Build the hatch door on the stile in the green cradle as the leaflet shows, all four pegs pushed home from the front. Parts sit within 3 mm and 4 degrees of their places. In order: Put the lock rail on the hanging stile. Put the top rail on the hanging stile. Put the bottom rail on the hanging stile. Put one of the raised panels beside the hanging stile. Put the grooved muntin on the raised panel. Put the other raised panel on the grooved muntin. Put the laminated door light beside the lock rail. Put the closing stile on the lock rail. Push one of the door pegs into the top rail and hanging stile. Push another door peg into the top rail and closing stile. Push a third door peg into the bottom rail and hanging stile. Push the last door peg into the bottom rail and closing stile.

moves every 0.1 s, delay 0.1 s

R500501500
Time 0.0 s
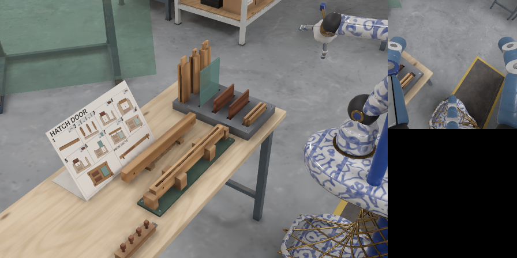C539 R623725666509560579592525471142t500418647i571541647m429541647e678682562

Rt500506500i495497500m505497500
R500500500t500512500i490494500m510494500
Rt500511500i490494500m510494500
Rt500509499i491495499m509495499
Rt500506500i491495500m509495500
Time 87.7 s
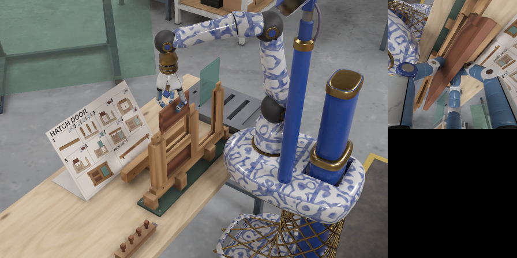C539 R480746573505600499418505557012t500479646i506509642m494509642e562675584

R502509499
R502508499
R502507498
hold
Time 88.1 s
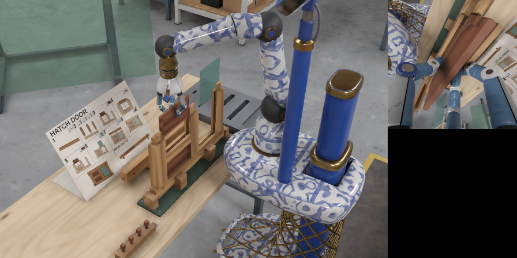C539 R480749573505600499418505557012t500479646i506509642m494509642e562675584

hold
hold
R502509499
R502521499
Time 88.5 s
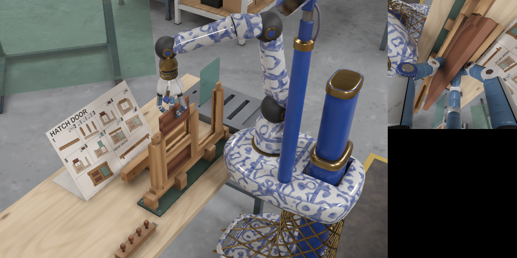C539 R480751573505600499418505557012t500479646i506509642m494509642e562675584

R502532499
R502537499
R502531499501501501500
R503521499
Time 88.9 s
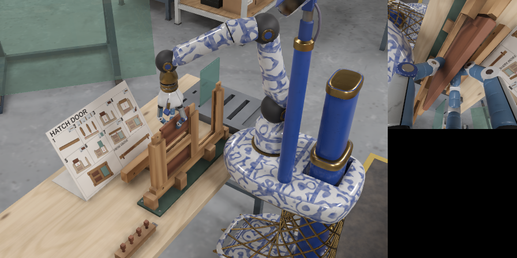C539 R480765573505600500418504557012t500479646i506509642m494509642e559676582

R503514498
R502511499
R501506499
R502502499
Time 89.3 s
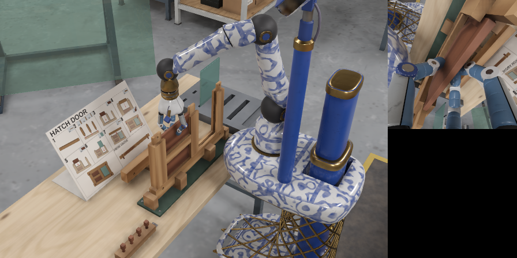C539 R480770573505600500418504557012t500479646i506509642m494509642e557676581

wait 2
Rt500511495i494493495m506493495
Rt500501500i499500500m501500500
Rt500499500i501500500m499500500
Rt500499500i501501500m499501500
Rt500499500i502501500m498501500
Rt500498500i502501500m498501500
Rt500493499i511504502m489504502
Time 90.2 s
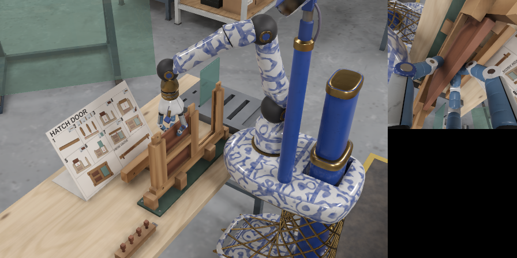C539 R480770573504600500418504557018t500476647i508511642m492511642e557676581

Rt500493499i514504503m486504503
Rt500496500i513503503m487503503
Rt500501500i508501502m491501502
Rt500502500i505500501
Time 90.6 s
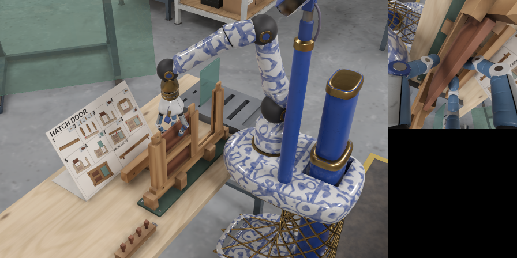C539 R480770573504600500418504557039t500470646i522514646m478514645e557676581

Rt500501500i503500501m497500501
hold
hold
R502491498t500497500i503502500m497502500
R502480498
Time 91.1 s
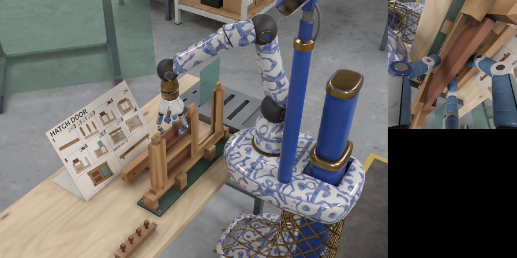C539 R480769573505600500418504557041t500471646i525514646m475514646e558676582

R502466499
R503457502
R506455512501500501500
R510461525502500503500
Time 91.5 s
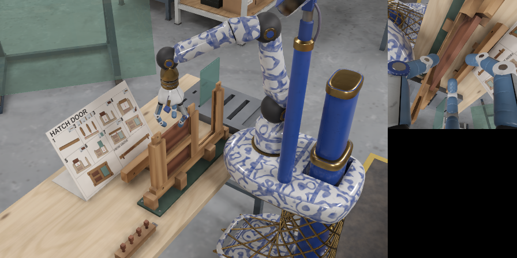C539 R481754574504600500418503557047t500468646i527516646m473516646e563674585

R514476539503500505500
R516490547504500506500
R518497551504500506500
R518498552505500506500
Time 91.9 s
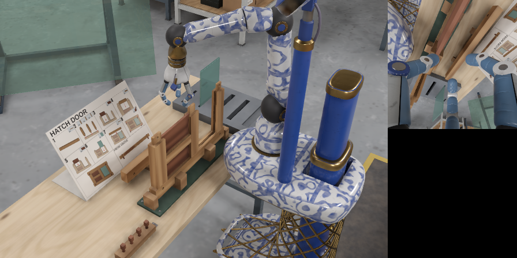C539 R485745592495600504418494557048t500468646i528516646m472516646e576673593

R518498552505501506500
R518499551504501506500e505501507
R518500552503500505500e501501506
R518500552503500504500
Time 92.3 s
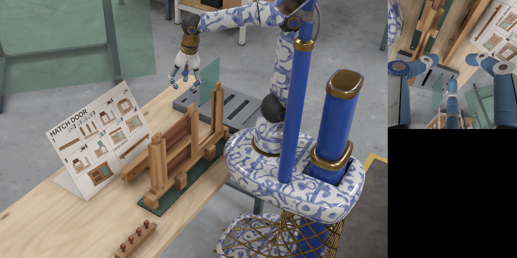C539 R491744615486599509419484557048t500468646i528516646m472516646e587674599

R518500551503500503500
R518500551502500502500t500502500i498499500m501499500
R518501551t500505500i496498500m503498500
R518501550500500499500
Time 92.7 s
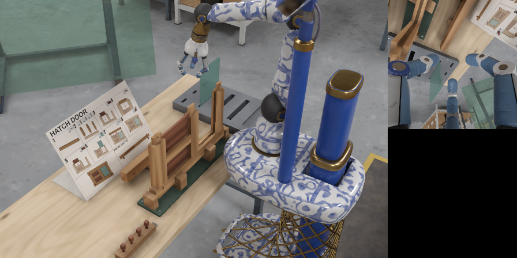C539 R498744638482598511420479556046t500469646i527516646m473516646e590675599

R518501550499500498500t500501500i500499500m501500500
R518500550499500497500t500505499i493496498m507496498
R517499550499500497500t500501500i499499500m501499500
R516499550499501496500t500503499i496498499m503498499
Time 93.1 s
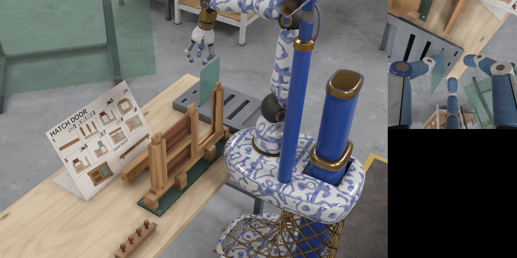C539 R504744660485599508419483556036t500474646i522513646m477513645e576674597

R514500552499501495500t500498501i502501501m499501501
R514503553498500494500
R515506553498500494500
R516510551497500494500
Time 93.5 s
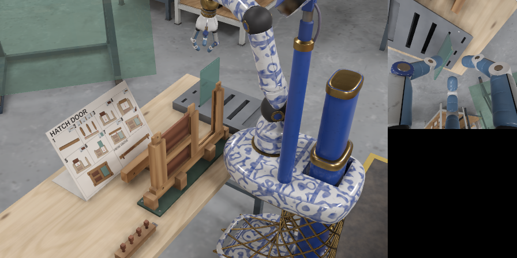C539 R510744683493600504418492557037t500473647i523513646m477514646e547680604

R514522544497500495500
R512535536498500496500e464537548
R508543521e471531533
R504544509501500499500
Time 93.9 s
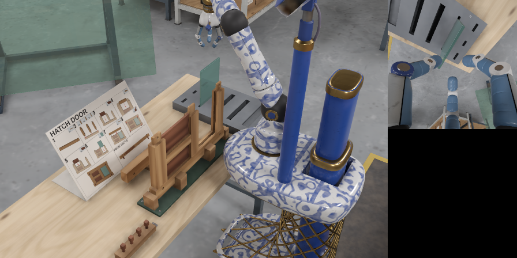C539 R515755702500600499418500557038t500473647i523513646m477514646e535691620

R502534501
R501522499
R501510498
hold
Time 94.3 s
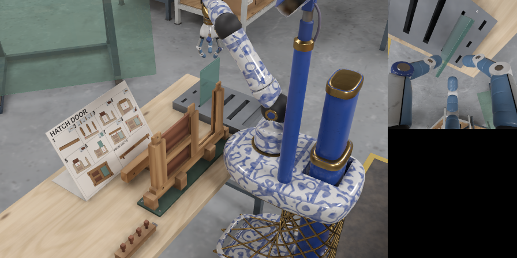C539 R515768703500600499418500557038t500473647i523513646m477514646e533693621

hold
hold
R501509499500500500500
R501519499
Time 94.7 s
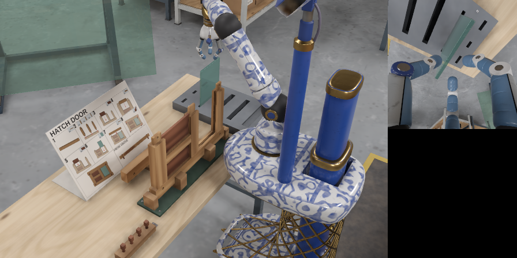C539 R515768703500600500418500557038t500473647i523513646m477514646e533693621

R501527499
R502530499
R502527499
R501520499t500503500i498499500m501499500
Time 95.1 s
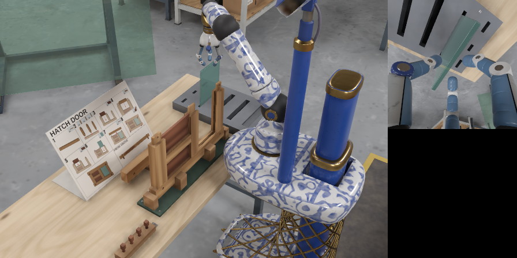C539 R515780703500600499418501557038t500473647i523513646m477514646e531695623

R501511499t500509500i493496500m506496500
R502504499t500513500i490494500m509494500
R502502499t500506500i491495500m510494500
Rt500506500i495497500m504498500
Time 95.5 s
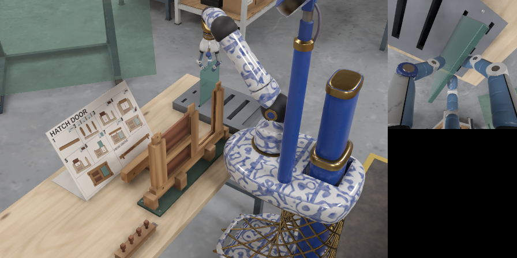C539 R515784703500600499418500557021t500483647i516509647m483510647e530696623

Rt500504500i496498500m504498500
R502501499t500506497i493496496m506497497
Rt500515492i481489488m518489489
R501502499t500523485i473483478m527483479
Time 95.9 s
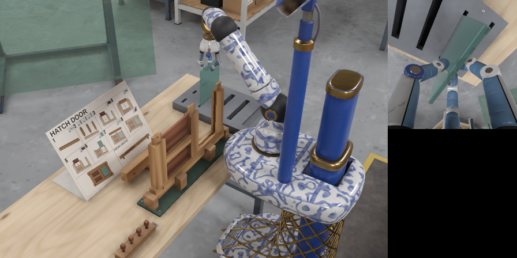C539 R515784703500600499418500557011t500486647i511507646m489508646e530696623

Rt500526482i474482477m526482477
R501501499t500527482i478482480m523483480
Rm522482480
Ri479481480
Rt500526483
hold
R502501499i479480480m521481480
Re498509513
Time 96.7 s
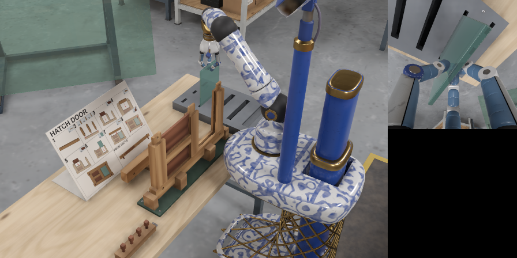C539 R515785703500600499418500557003t500488645i505506643m494506643e530696623

Re508503516
Ri480480481e514501519
Re514502520
R502502499i481479481m520480480e513504520
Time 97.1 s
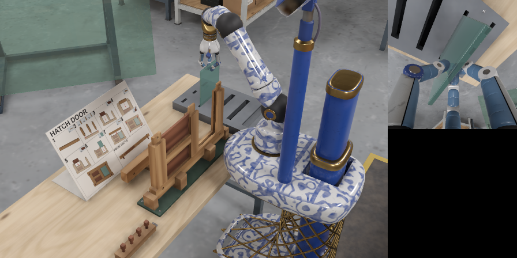C539 R515785703500600500418500557003t500488645i505506643m494506643e539692626

Re512506521
Re511507521
Rt500527482i482479482m519480481e511508522
R502498499e509509520
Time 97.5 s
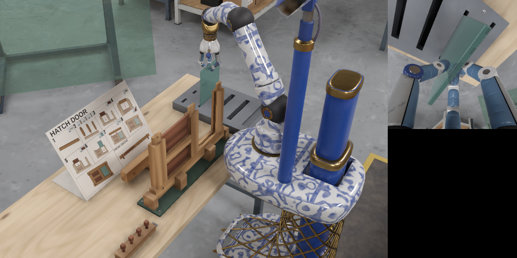C539 R515785703500600500418500557003t500488645i505506643m494506643e548690630

R502489499e503508515
R502475499
R501459499
R501447498i483478482m518480482
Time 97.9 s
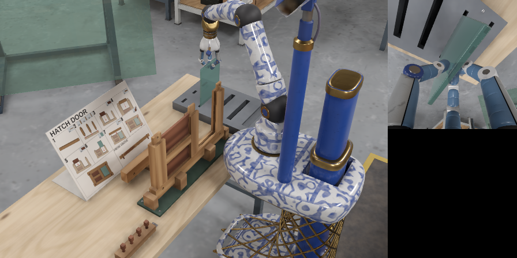C539 R515778703500600500418500557003t500487646i505506643m494506643e553687629

R501444498
R502443498
R502444499
R502444498
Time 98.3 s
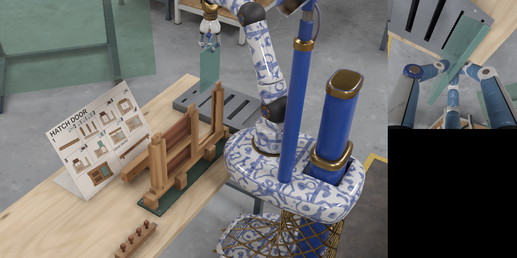C539 R515755703500600500418500557003t500487646i505505643m494506643e555685626

R502445498t500528481i484478483m517479483
R502445496
R502446493499500500500
R502450487
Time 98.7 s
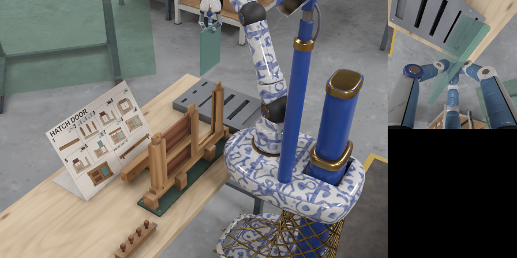C539 R515731703500600500418500557003t500487646i505505644m494505644e554686628

R501457482t500529480i485478483m516479483
R500463477e486518520
R500470471e491510510
R501474467501500501500i486478484m515479483e489503497
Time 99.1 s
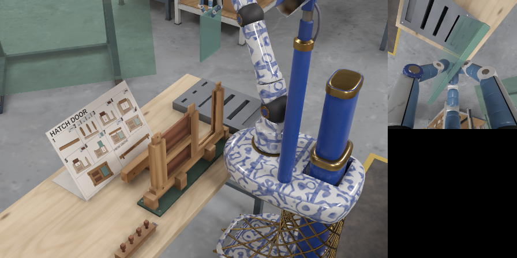C539 R514713696500600500418500557003t500487646i506505644m494505644e555686628

R502483475e484507499
R501494487501500500500e483512510
Ri487478485m514479484e484515517
hold
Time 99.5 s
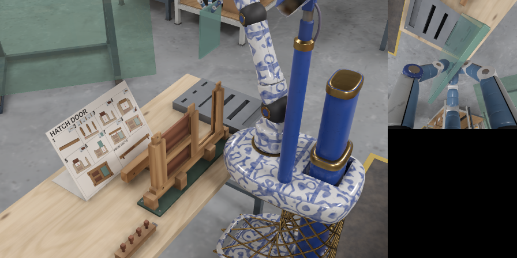C539 R514707689499600501418499557003t500486646i506505644m494505644e555683623

hold
Rt500530479i488477484
hold
hold
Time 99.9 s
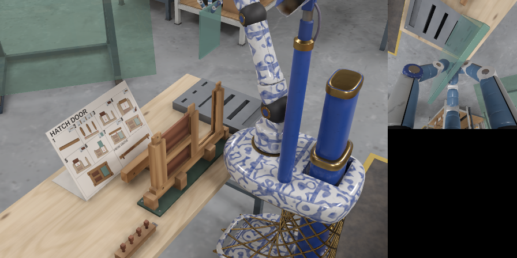C539 R514707689499600501418499557003t500486646i506505644m494505644e555683623

R503501497i488477485m513478484
hold
hold
hold
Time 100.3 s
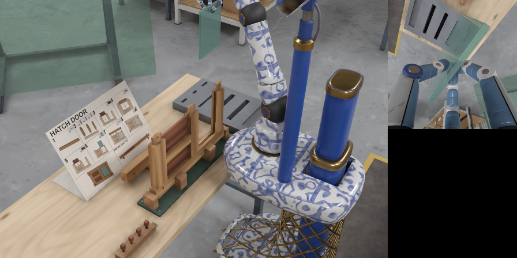C539 R514707689499600501418499557003t500486646i506504644m494505644e555683623

R505499489
R507497479
R509492465
R508490455499500500500i489478486m512478485
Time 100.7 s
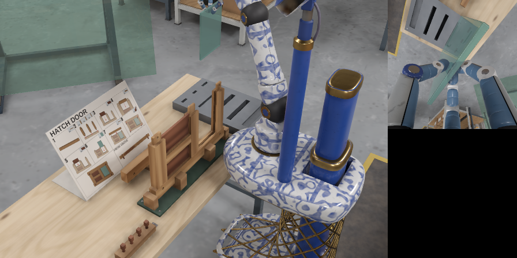C539 R515706684499600501418499557003t500486646i506504644m494504644e559679615

R506491448
R503492445
R499493444
R495495445499500500500
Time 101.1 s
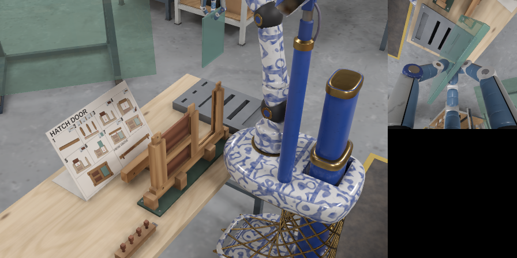C539 R516703662500600501418499557003t500486646i506504644m494504644e569674598

R491497446
R488498446
R487499446499500501500
R486499447
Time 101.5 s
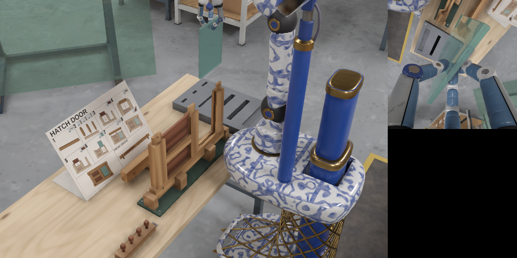C539 R511703639500600501418499557003t500486646i506504644m494504644e577673589

R487499449
R488499454
R492499466
R496498479t500531478
